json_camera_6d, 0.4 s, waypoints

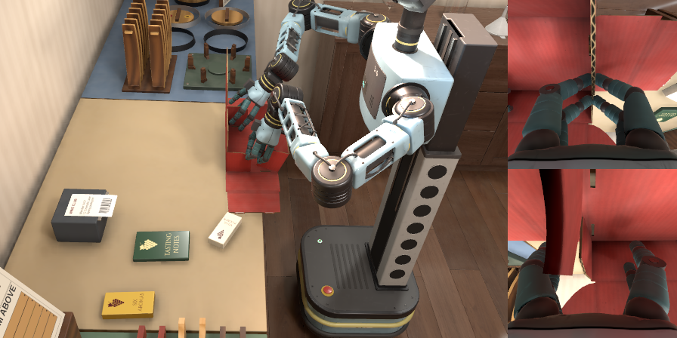R -54 -181 1614, -66 58 47, 5 66 -75, 106, tips 18 -62 133, 19 60 133, -19 58 133, -19 -58 134. L 0 -34 1442, -39 70 59, 5 66 -75, 0, tips 19 7 128, 19 -5 127, -19 -6 127, -19 6 128. Base. Camera 1803, 5 -75 -66
{"right": {"position": [-0.054, -0.181, 1.614], "rotation": [0.745, 0.474, 0.469, 0.053, 0.658, -0.751], "gripper": 0.106, "thumb": [0.018, -0.062, 0.133], "index": [0.019, 0.060, 0.133], "middle": [-0.019, 0.058, 0.133], "ring": [-0.019, -0.058, 0.134]}, "left": {"position": [0.000, -0.034, 1.442], "rotation": [0.918, 0.266, 0.293, 0.048, 0.661, -0.749], "gripper": 0.000, "thumb": [0.019, 0.007, 0.128], "index": [0.019, -0.005, 0.127], "middle": [-0.019, -0.006, 0.127], "ring": [-0.019, 0.006, 0.128]}, "base": [0.000, 0.000, 0.000]}

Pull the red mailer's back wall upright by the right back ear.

{"right": {"position": [-0.038, -0.195, 1.602], "rotation": [0.746, 0.474, 0.469, 0.053, 0.659, -0.750], "gripper": 0.112, "thumb": [0.018, -0.066, 0.131], "index": [0.019, 0.066, 0.131], "middle": [-0.019, 0.066, 0.131], "ring": [-0.019, -0.066, 0.132]}, "left": {"position": [0.000, -0.034, 1.442], "rotation": [0.919, 0.265, 0.293, 0.048, 0.662, -0.748], "gripper": 0.000, "thumb": [0.019, -0.013, 0.116], "index": [0.019, 0.024, 0.106], "middle": [-0.019, 0.023, 0.105], "ring": [-0.019, -0.024, 0.105]}, "base": [0.000, 0.000, 0.000]}
